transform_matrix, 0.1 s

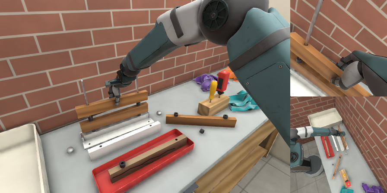R 737 143 159, 6 11 -99, 100 4 7, 16, tips 16 31 124, 25 61 125, 7 61 126. Base. Camera 105 299 527, 79 -39 -48, -46 -89 -3
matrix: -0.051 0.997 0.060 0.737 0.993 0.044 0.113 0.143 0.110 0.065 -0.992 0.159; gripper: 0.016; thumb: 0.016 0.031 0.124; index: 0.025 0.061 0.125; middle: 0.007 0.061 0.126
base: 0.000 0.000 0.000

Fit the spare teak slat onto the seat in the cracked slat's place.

matrix: -0.052 0.997 0.059 0.737 0.993 0.045 0.113 0.143 0.110 0.064 -0.992 0.146; gripper: 0.001; thumb: 0.019 0.062 0.111; index: 0.021 0.046 0.119; middle: 0.006 0.047 0.120
